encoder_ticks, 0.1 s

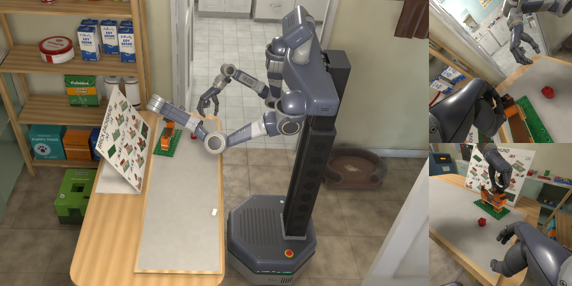R joints 95 21 -83 119 55 -85 4, 387 -169 922, -11 47 -87, 97 23 0, 42, tips 15 18 124, 24 75 125, 6 75 125, -10 40 66, -22 39 59. L joints 1 69 -42 42 81 -86 -69, 575 -50 974, -2 -12 -99, 14 98 -13, 0, tips 18 -41 103, 19 -52 107, 7 -44 69, -10 -40 61, -21 -40 55. Torso joints 593. Base. Camera 398 1503 2253, -2 -74 -67, -100 -1 4
3134,2285,1100,3406,2676,1079,2092,42,15,18,124,24,75,125,6,75,125,-10,40,66,-22,39,59,2055,2829,1576,2529,2966,1070,1262,0,18,-41,103,19,-52,107,7,-44,69,-10,-40,61,-21,-40,55,593,0,0,2048

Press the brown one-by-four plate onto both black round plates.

3130,2287,1103,3406,2677,1080,2094,42,15,18,125,24,75,126,6,75,125,-10,40,66,-21,39,59,2054,2831,1576,2524,2963,1067,1262,0,17,-38,106,19,-52,106,6,-44,69,-11,-40,61,-20,-40,55,592,0,0,2048
